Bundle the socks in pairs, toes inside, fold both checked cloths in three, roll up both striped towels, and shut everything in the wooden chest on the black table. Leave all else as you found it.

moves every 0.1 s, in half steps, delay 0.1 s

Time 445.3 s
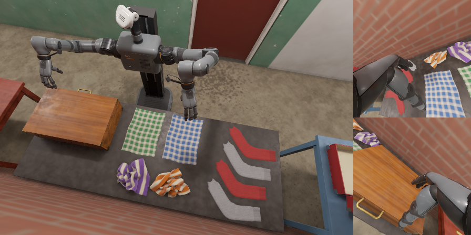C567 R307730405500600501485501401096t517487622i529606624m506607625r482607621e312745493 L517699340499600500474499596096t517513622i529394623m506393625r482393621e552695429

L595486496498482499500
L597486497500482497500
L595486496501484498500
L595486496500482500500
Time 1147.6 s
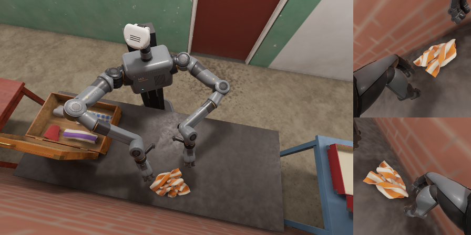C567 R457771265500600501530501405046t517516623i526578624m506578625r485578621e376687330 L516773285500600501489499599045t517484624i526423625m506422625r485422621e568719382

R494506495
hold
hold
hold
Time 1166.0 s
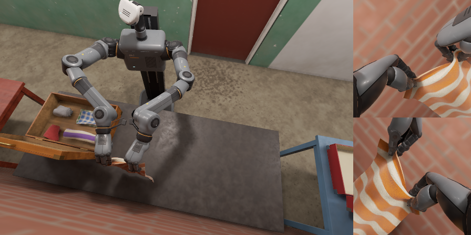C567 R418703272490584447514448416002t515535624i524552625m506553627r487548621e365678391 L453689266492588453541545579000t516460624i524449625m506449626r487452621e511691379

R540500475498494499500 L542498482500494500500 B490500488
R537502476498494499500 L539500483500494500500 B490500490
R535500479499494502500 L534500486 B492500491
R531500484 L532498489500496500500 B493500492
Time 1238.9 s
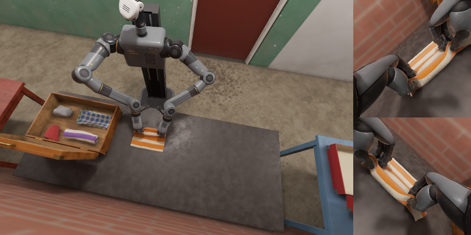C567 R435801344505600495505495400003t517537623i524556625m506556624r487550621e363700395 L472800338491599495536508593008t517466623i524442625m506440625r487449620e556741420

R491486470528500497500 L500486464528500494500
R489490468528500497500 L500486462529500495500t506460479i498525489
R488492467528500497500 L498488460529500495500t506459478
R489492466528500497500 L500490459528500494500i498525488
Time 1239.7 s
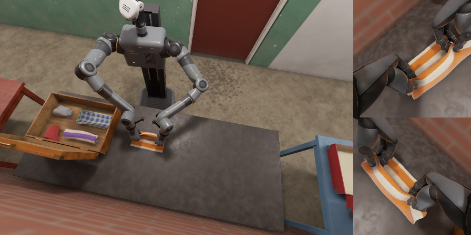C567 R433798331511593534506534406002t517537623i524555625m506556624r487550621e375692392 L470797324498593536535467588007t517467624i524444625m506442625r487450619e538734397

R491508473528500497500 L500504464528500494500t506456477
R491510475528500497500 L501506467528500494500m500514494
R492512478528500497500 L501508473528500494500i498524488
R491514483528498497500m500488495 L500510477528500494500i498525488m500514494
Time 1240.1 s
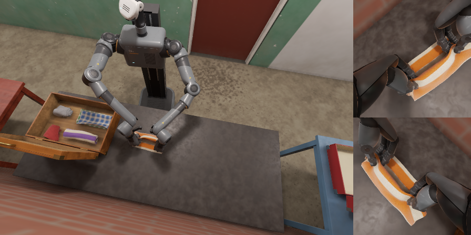C567 R432799326515584552507552415002t517537623i524555625m506555624r487550621e380705390 L469798318501584554534449579007t517468624i524445625m506443624r487451619e522732388

R492514488525498497500 L502512484527500496500
R493514492522500497500i498476488 L504512488524500496500m500514494
R494512498518500499500 L505508494517500495500t506455476
R496508502t506540478 L506502499508500496500
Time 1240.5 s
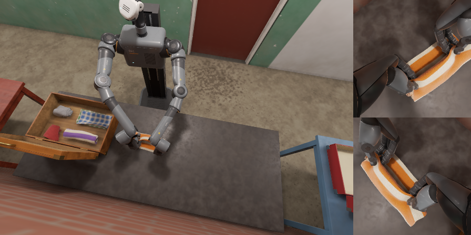C567 R432802324516574565508565424002t516537623i524555625m506555624r487550621e391717390 L469801315502574568532436569007t517468624i524446625m506444624r487451619e500729384

R496504502503498500500
Rr500499500
Ri498475488m500487494
hold
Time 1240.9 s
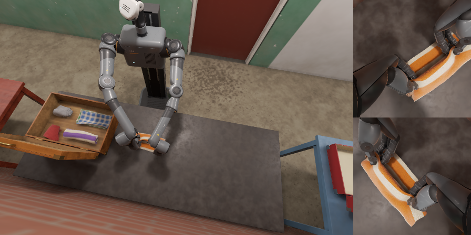C567 R432802324516573566509566425001t516538623i524555625m506555624r487549621e393719390 L469801316503573568532435569007t517468624i524446625m506444624r487451619e498729384

Le494486495
Rt507541477r500499500 L506498499e492478491
Le493478492
Lm500514494e495482493
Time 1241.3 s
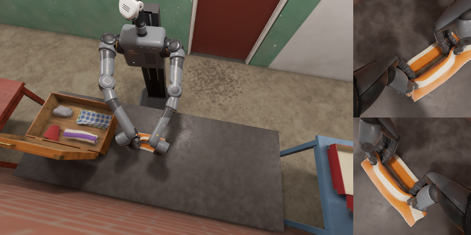C567 R432802324516573566509566425001t516537623i524555625m506555624r487549621e393719391 L469801316503573568532435569007t517468624i524446625m506444624r487451619e497726383

R494500501i498475487
R494500501502500501500 Le488486496
Rt506539479i498476488m500488494 L507498498t506456478i498523488m500513494r500501500
R494498501t503523489i499489494m500497497r499508501 L505492497t503471488i499510494m500503497r499492502
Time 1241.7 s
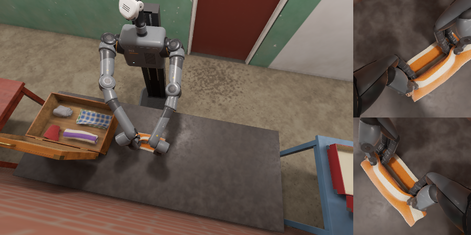C567 R432802324517573566509566425001t516537623i524555625m506555624r487549621e394719391 L469801315503573568532435569007t517468624i524446625m506444624r487451619e495723382

R494496501t501497499i501508499m500512500r498521502 L507492498t501497498i501490500m500489500r499485502
R496492499t500481501i502518500m500514500r498523500 L507490498t500513499i502482500m500485500r498475502
R495492496t500479501i502520500m500518501 L505490497t500516500i502481500m500483501r498479500
R497488495t500480500i502517499r499509498 L499486494500502500500t500517499i502484499m500486500
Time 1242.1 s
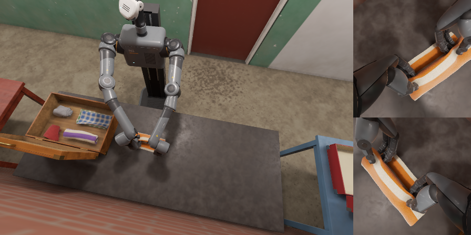C567 R431801324516573567509566426029t517524624i526570625m506569624r485570622e394718390 L470799315503573568532435569030t517477624i526430625m506429624r485429621e494723382

R499488494t500493499i501506499m500507500r500505499 L497486495t500507500i501493500m500494500r500496500
R499486494t500499500i500499500m500501500 L495486496t500501500i500499500m500500499e479510504
R499488494t500502500i500497501 L500490497t500498500i500503500m500503500e486514504
R501486493 L504492498e499506502
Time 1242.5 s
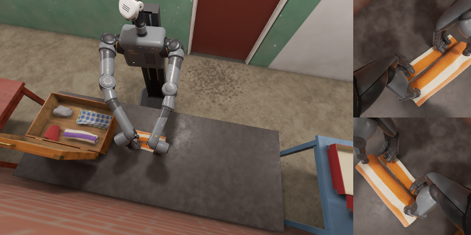C567 R431798323516573567509566426042t517517624i526576624m506575625r485575621e395718390 L469797314503573568532435569043t517483623i526423625m506424624r485425621e490724383

R501486493497500500500 L501490496e524502501
R501482496492498504500e477466494 L498486496493502499500e575514496
R498480499485496506500 L498482496486504499500e602522504
R502478501482496506500 L502474497480506499500e592518509
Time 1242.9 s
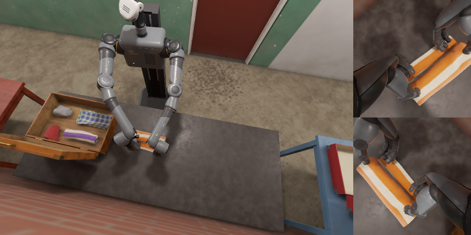C567 R430795321513577562509562422041t517518623i526575625m506575625r485575621e390712390 L469794312505577564533438571041t517482623i526425624m506425624r485425621e503726383

R503476502480496509500 L500474500477508500500
R502472501475496509500 L498472503474506500500
R500474513471498508500 L500476513472504503500
R501478524471500505500 L504480524472502506500
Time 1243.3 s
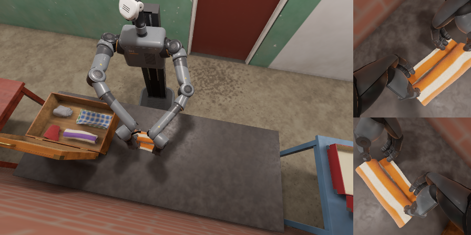C567 R430790321507588548507547412041t517518623i526575625m506575625r485575621e381698390 L469789313508587548536453580041t517482623i526425624m506425624r485425621e521729387

R505480529471500505500e481418518 L505482529472500506500
R505482529471500505500e492422519 L503482528469500506500
R503482528471500505500e489438520 L504484527469500506500
R500486528471500505500e479462517 L504486527471500505500
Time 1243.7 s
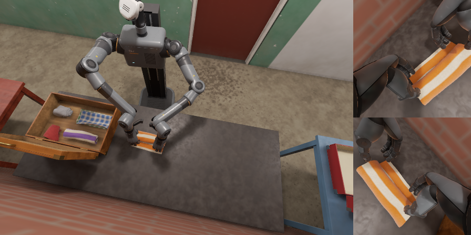C567 R431786327503596527506526404041t517518623i526575625m506575625r485575621e378682394 L471785318504596526538474589041t517482623i526425624m506425624r485425621e537731395

R502494530472500503500e467488512 L503494525473500504500
R503500525475500503500e461508507 L503500525476502504500
R503502525475500503500 L504504527476502504500
R504502524473500502500 L506504525473500504500
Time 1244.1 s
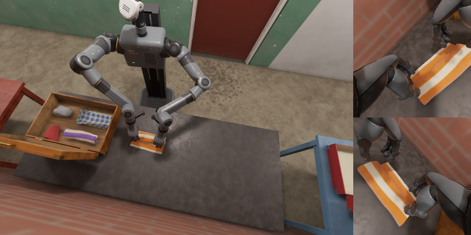C567 R431785332500600507506507400041t517518623i526575625m506575625r485575621e371682396 L471784323501600507539493592041t517482623i526425624m506425624r485425621e547733404

R504504527473500502500 L506504525473500504500
R504502521478500503500 L504504524479500504500
R501502511486502502500 L502504514488500503500
L500502503
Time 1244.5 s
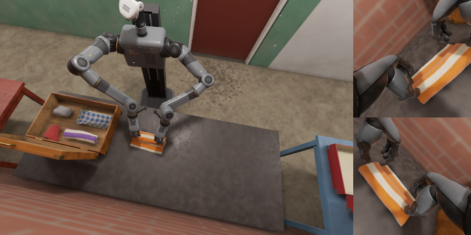C567 R432786336499600491506491401041t517518623i526575625m506575625r485575621e366685397 L472785327499600491538509592041t517482623i526425624m506425624r485425621e552736411

hold
hold
hold
hold
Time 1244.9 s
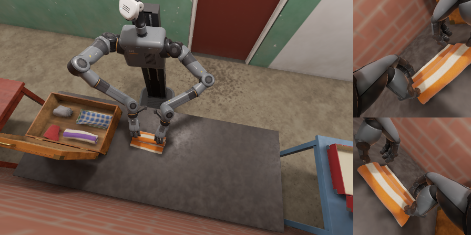C567 R432786336499600491505491401041t517518623i526575625m506575625r485575621e366686397 L472785326498600491538509592041t517482623i526425624m506425624r485425621e552736411

R500498503 L500500503 B501500500
R501500506 L501500506 B503500500
R500500510 L501500511 B505500500
R500500513 L502500514 B507500500
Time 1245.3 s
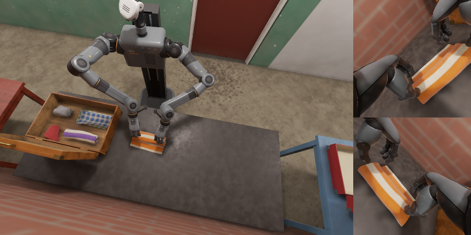C567 R432786336499600491506491401041t517518623i526575625m506575625r485575621e366686396 L472785327498600491539509592041t517482623i526425624m506425624r485425621e553736411

R501500518e500492503 L502500520 B510500500
R503500522 L503500522 B512500499
R503500525 L504502524 B513500499
R500500528 L502500527 B514500499
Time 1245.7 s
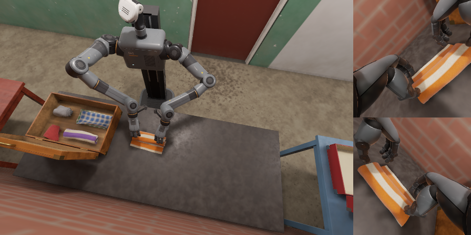C567 R432786336499600491505491401041t517518623i526575625m506575625r485575621e365685391 L472785326498600491539509592041t517482623i526425624m506425624r485425621e555735409

R502500530 L502500530 B515500500
R504500531 L504500531 B516500500
R504500531 L504502531e511488512 B516500500
R502502530 L502500530e511488512 B515500500
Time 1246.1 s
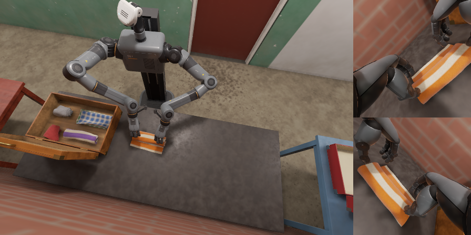C567 R432786336499600491505491401041t517518623i526575625m506575625r485575621e363684385 L472785326498600491538509592041t517482623i526425624m506425624r485425621e557734405

R502502527 L502500527 B514500500
R503500525 L502498527 B513500500
R501498521 L503498522 B511500500
R501500518e502494501 L502500517 B509500500
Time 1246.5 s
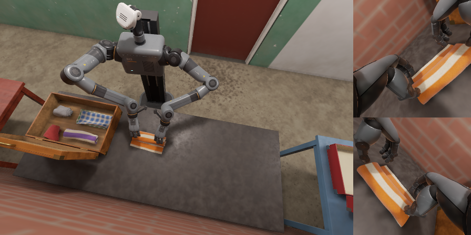C567 R432786336499600491505491401041t517518623i526575625m506575625r485575621e361685380 L472785326498600491539509592041t517482623i526425624m506425624r485425621e559733403

R502500514 L502500514 B507500500
R503498510 L500498510 B505500500
hold
hold
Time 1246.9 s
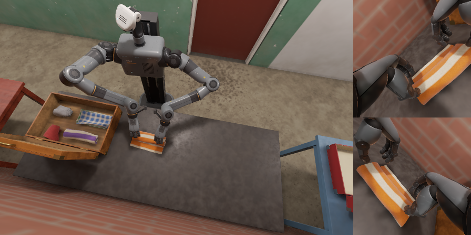C567 R432786335499600491505491401041t517518623i526575625m506575625r485575621e362684378 L472785326498600491539509592041t517482623i526425624m506425624r485425621e559733401

hold
hold
hold
R501518506493502499500 L501518508492502504500
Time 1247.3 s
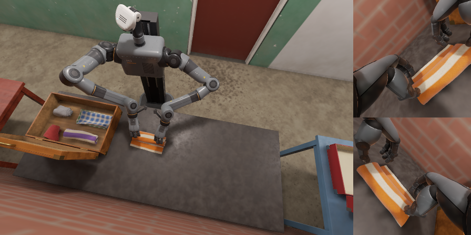C567 R432786336499600491505491401041t517518623i526575625m506575625r485575621e362684378 L472785326498600491539509592041t517482623i526425624m506425624r485425621e559733401

R503536512486506499500 L503534518485504509500
R506546518484506498500 L504542524483504509500
R506546518484506498500 L503542522481504511500
R505546517481506498500 L503544522481506511500
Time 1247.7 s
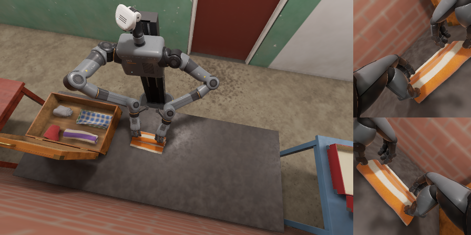C567 R433794338499598481501481402041t517518623i526575625m506575625r485575621e364694375 L472793330492597479540522589041t517482623i526425624m506425624r485425621e561739411

R504542514483506499500e506570489 L503540522484506510500
R503524510490502500500e497550498 L502526514
R500508503496500499500
hold
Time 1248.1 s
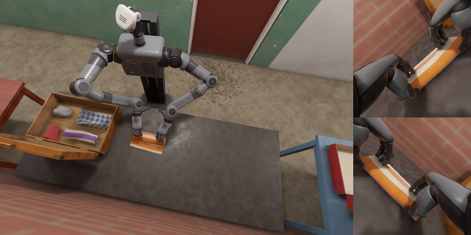C567 R434800340499596472499472404041t517518623i526575625m506575625r485575621e365704373 L472798332487595472541531586041t517482623i526425624m506425624r485425621e561744418

L500500500500500500500
hold
L499500502
R499506502 L499506502
R499514502 L500514500
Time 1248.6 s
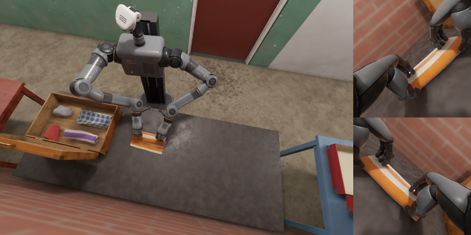C567 R434800340499596472499472404041t517518623i526575625m506575625r485575621e365705373 L472798332486595472541531586041t517482623i526425624m506425624r485425621e561744418

R500518500 L500518500
R501516498e495522503 L500516500
R502514501e492528504 L500516500
R500514500e488528506 L500516500
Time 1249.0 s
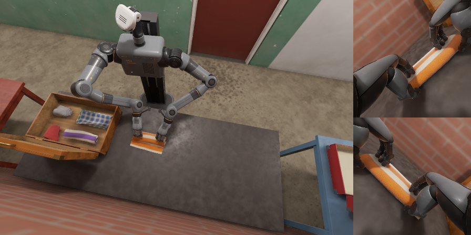C567 R434804340499596472499472404041t517518623i526575625m506575625r485575621e364709374 L472802332487595472541531586041t517482623i526425624m506425624r485425621e560747419

R500516500i500501500e495524503 L500516500
R500516500m500501500e503512500 L502516501
R500512500501500498500 L500512500500500500500
Li500500501
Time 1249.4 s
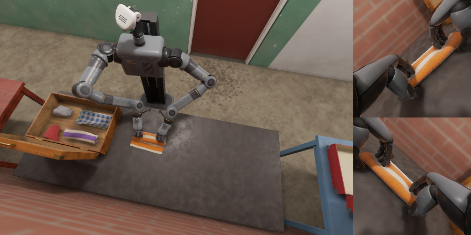C567 R434806340499596472499472404041t517518623i526576625m506576625r485576621e363712374 L472804333487595472541531586040t517482623i526425624m506425624r485425621e559748420

hold
Lt500500501r500500499
Rt500502500i500497500m500497500r500498500 Lt500498501i500503500m500502501r500503500
R501508496t500505500i500495500m500495500r500496500 L500508497t500496500i499506499m500504500r500505500
R501508493 L498510493t500495500i499506500m500505500
